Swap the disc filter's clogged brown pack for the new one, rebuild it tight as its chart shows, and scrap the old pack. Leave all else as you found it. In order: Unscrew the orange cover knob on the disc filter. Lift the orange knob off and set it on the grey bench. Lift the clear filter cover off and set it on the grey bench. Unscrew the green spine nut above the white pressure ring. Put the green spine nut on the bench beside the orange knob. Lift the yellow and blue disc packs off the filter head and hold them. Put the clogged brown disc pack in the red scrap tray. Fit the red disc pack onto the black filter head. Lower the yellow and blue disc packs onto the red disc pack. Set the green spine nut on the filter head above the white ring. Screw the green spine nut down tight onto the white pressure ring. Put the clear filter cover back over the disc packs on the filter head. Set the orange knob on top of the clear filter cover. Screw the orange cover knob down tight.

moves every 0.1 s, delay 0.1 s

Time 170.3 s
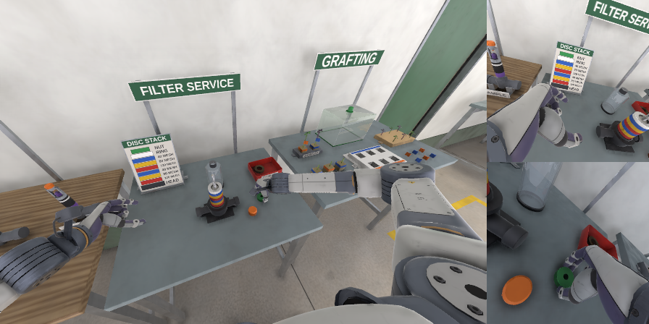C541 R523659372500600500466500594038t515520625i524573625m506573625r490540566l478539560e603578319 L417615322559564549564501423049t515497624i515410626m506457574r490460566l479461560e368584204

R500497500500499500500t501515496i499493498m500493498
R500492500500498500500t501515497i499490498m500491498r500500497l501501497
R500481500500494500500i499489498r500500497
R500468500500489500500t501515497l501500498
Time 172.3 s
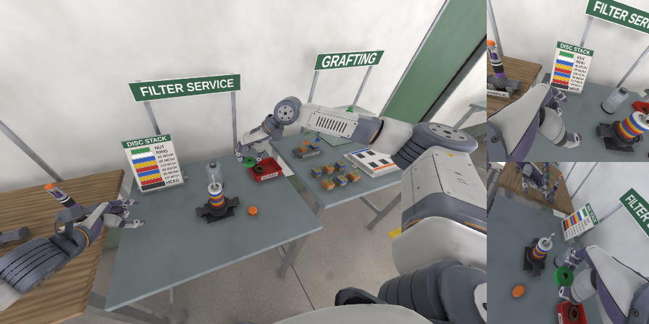C541 R504597365500600500402500521034t515523624i524572625m506571625r490543556l478542551e601553324 L417615322559564549564501423049t515497624i515410626m506457574r490460566l479461560e368584204

R442504481500480500500
R445504482500481500500
R454503484500484500500
R467502489500488501500e469501510 L500500500
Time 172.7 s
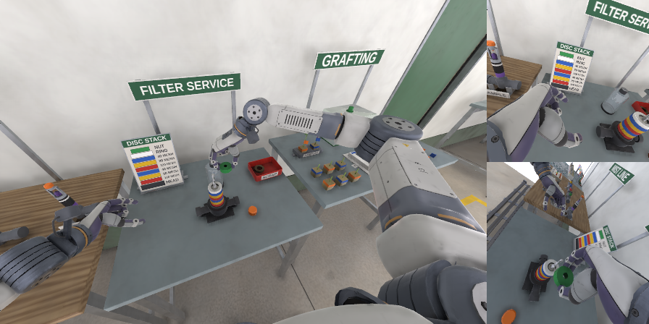C541 R483598358500600500400500494034t515523624i524572625m506571625r490543556l478542551e583554333 L417614322559564549564501423049t515497624i515410626m506457574r490460566l479461560e368584204

R482502494500483501500
R493501497500469500500
R498501499500456500500
R499500501500450500500
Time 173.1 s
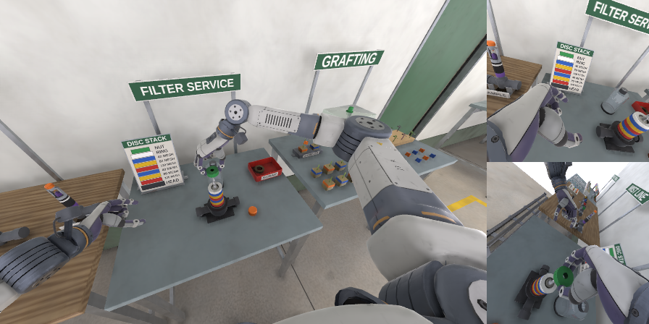C541 R474599354500600500405500469034t515523624i524572625m506571625r490543556l478542551e572557337 L417615322559564549564501423049t515497624i515410626m506457574r490460566l479461560e368584204

R499500501500449500500e453503505
R500499500500448500500
R500499499500448500500e445493501
R500500500500448500500
